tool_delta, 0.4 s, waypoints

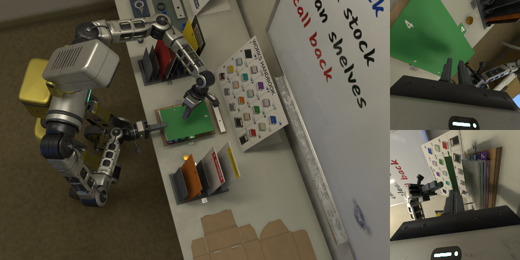R -20 1836 695, 96 4 28, -4 100 -2, 0. L 74 1776 721, -32 87 -38, -54 -50 -68, 15. Base. Camera 1916, 6 94 35, 100 -6 0

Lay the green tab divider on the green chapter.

R482506499500500500499 L560526448500521519500 B500500500
